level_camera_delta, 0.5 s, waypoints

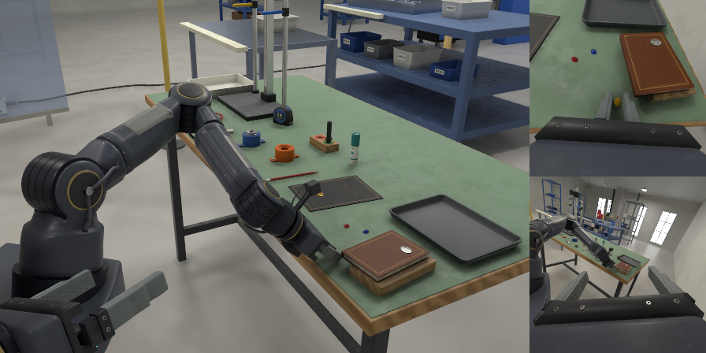R -156 322 409, 54 7 84, 80 -35 -48, 110. L 142 594 859, 69 67 26, 36 0 -93, 18. Camera 610, 0 44 90, 100 0 0

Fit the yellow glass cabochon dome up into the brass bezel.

R499500499 L500501500500499500494
